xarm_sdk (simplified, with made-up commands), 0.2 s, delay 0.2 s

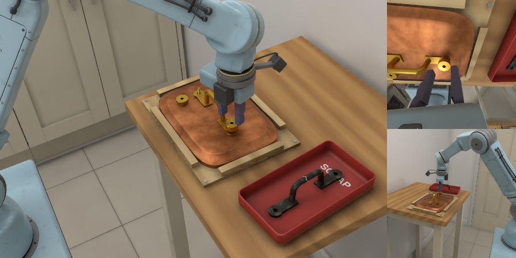R 557 -107 75, -1 -1 -100, 28 -96 0, 33. Camera 198 -744 709, 29 69 -67, 89 -45 -8
arm.set_servo_cartesian([557.4, -106.7, 74.9, 179.8, 0.4, 16.2])
arm.set_gripper_position(387)

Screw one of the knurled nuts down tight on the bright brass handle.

arm.set_servo_cartesian([568.2, -97.2, 74.7, 180.2, 0.7, 69.2])
